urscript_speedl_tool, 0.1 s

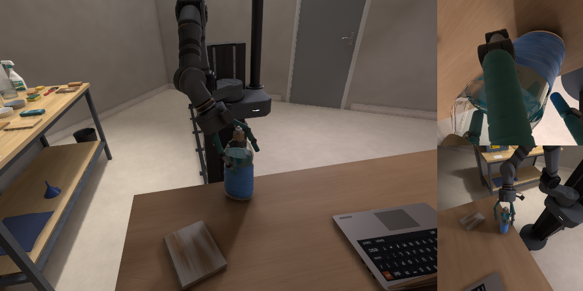R 50 433 618, 48 87 -14, -86 43 -27, 116. Camera 572, -2 51 86, 100 5 0

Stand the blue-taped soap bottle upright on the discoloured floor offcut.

speedl(in_tool([0.000, 0.000, 0.000, 0.00, 0.00, 0.00]), a=5)
rq_move(104)
